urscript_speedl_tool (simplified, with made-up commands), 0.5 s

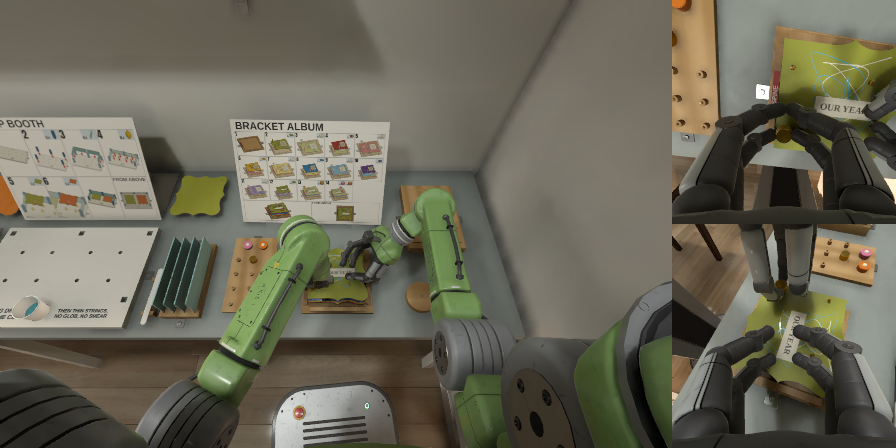R 40 709 325, -67 71 -23, -34 -1 94, 20, tips 19 -18 147, 18 18 147, -18 17 146, -18 -18 146. L -62 718 303, -2 99 14, 99 0 11, 0, tips 18 9 144, 18 -5 143, -18 -16 146, -18 17 146. Base. Head -5 57. Camera 786, 0 84 55, 100 0 0

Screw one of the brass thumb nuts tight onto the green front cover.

right: speedl(in_tool([0.000, 0.000, 0.000, 0.00, 0.00, 0.00]), a=5)
right: rq_move(215)
right: set_thumb([0.000, 0.000, 0.000])
right: set_index([0.000, 0.000, 0.000])
right: set_middle([0.000, 0.004, 0.000])
right: set_ring([0.000, -0.002, 0.001])
left: speedl(in_tool([-0.019, 0.030, -0.002, -0.30, 0.01, 2.15]), a=5)
left: rq_move(230)
left: set_thumb([0.000, 0.000, 0.000])
left: set_index([0.000, 0.000, 0.000])
left: set_middle([0.000, 0.002, -0.001])
left: set_ring([0.000, -0.004, 0.001])
set_base([0.000, 0.000, 0.000])
set_head([0.00, 0.00])
